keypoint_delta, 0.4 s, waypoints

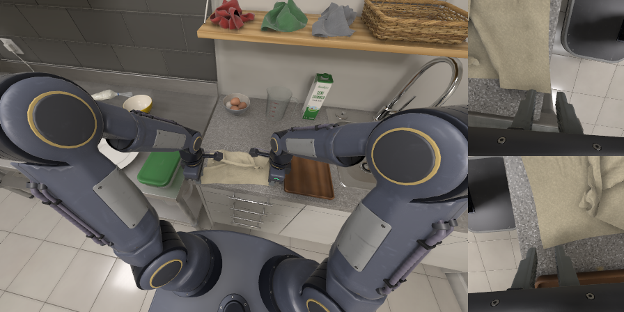R 149 591 319, 0 100 -1, 19 1 98, 23. L -137 593 329, 0 100 0, -10 0 -99, 25. Base. Head 11 54. Camera 635, 0 81 59, 100 0 0

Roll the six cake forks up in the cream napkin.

R499529500499500500499500500 L501529501501500499501499499 B500500500
